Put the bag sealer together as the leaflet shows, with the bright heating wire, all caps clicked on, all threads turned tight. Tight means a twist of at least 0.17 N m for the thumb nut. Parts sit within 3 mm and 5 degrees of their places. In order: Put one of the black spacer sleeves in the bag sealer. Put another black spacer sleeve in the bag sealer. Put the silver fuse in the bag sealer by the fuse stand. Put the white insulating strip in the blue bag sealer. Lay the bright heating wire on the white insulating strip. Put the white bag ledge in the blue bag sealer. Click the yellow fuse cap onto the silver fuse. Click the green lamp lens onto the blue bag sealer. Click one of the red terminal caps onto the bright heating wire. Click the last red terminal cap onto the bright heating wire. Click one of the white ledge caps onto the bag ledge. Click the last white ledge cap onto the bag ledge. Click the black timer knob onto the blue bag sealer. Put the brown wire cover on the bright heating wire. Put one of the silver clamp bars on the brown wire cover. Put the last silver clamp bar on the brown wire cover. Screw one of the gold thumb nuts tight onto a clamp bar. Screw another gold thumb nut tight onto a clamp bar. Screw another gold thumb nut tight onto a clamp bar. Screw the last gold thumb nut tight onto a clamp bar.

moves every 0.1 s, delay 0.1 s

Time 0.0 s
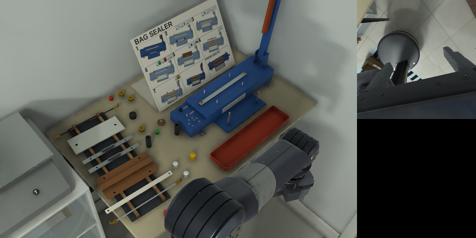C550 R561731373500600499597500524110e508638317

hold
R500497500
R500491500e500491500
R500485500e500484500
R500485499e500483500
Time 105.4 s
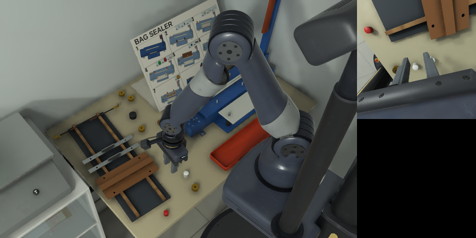C550 R490781427496600498444500583031e526644425

R495509446502500497500
R495510447501500498500
R496512454
R497513469
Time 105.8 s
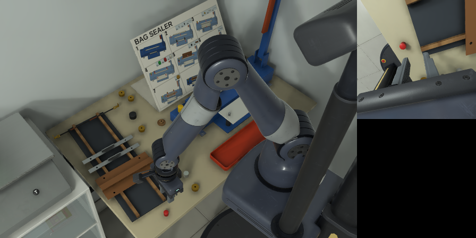C550 R488785405500600501444499583031e521649410

R498510483
R500504494500500499500
hold
hold
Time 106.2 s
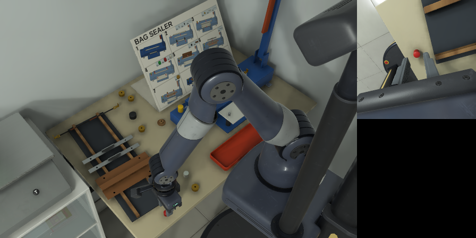C550 R487788400501600501444499583031e519651406

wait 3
R500500501
hold
R501499501
R501499501
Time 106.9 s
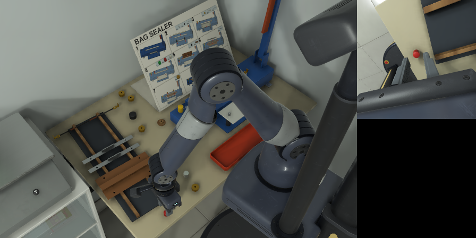C550 R487788400501600501444499583031e519651407

hold
R501504501
R501512500
R501516500
R501514500
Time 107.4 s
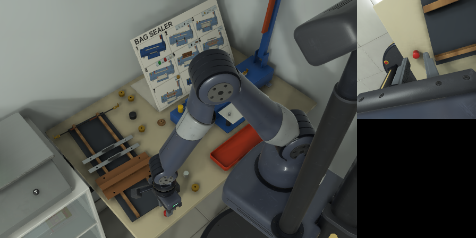C550 R487792400501600501444500583031e515654406

R501510501499501501500
R501506501
R501503501500500500500
hold
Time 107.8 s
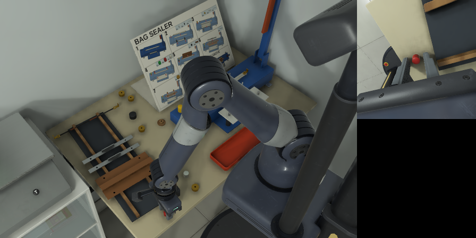C550 R487796401500600500444500583031e513656406

hold
R501499500500500500469
hold
hold
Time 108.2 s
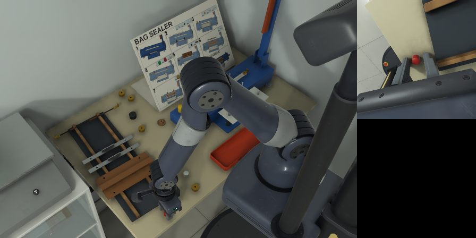C550 R487796400500600501444500583023e513656405

hold
hold
hold
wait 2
R502486503
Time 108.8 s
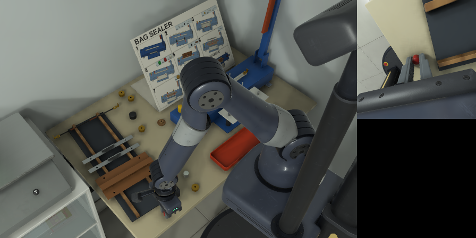C550 R487796400500600501444500583015e513656405

R505473509
R513471524
R521476538
R524483546500501500500
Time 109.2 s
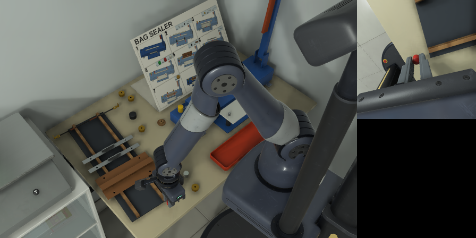C550 R492785410500600500444500583015e523647413

R526490549
R526494550500501500500
R527495551501502500500
R527494551
